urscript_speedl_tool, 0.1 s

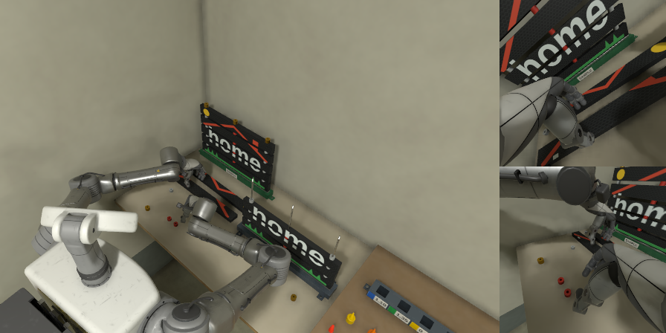R -232 1188 978, -50 86 2, 6 1 100, 15, tips 16 29 122, 17 73 124, 7 47 80, -11 43 72. L -205 1198 1188, 0 100 0, -67 0 -75, 59, tips 12 -13 134, 25 -89 136, 7 -88 135, -11 -89 131. Base. Camera 1270, 3 68 74, 100 -4 0

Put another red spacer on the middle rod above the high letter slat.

speedl(in_tool([0.076, 0.076, 0.129, -0.02, -0.03, 0.05]), a=5) # right
rq_move(218) # right
set_thumb([0.000, 0.000, 0.000]) # right
set_index([0.000, 0.000, 0.000]) # right
set_middle([0.000, 0.000, 0.000]) # right
set_ring([0.000, 0.000, 0.000]) # right
speedl(in_tool([0.000, 0.000, 0.000, 0.00, 0.00, 0.00]), a=5) # left
rq_move(109) # left
set_thumb([0.000, 0.000, 0.000]) # left
set_index([0.000, 0.000, 0.000]) # left
set_middle([0.000, 0.000, 0.000]) # left
set_ring([0.000, 0.000, 0.000]) # left
set_base([0.000, 0.000, 0.00])
